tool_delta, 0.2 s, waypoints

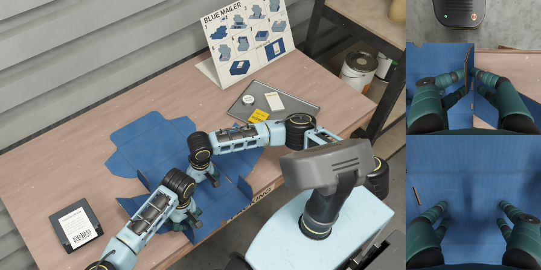R -7 1177 734, 0 100 0, -78 0 -62, 89, tips 19 -53 131, 19 53 131, -19 53 131, -19 -53 131. L -62 1135 578, 0 100 0, -78 0 -63, 0, tips 19 -1 126, 19 -15 121, -19 -15 125, -19 14 125. Base. Camera 1193, 0 78 63, 100 0 0

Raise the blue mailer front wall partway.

R500500512501500500505t500499500i500504500m500503500r500501501 L496499499500500500500t500481484i500513494m500506501r500504503 B500500500
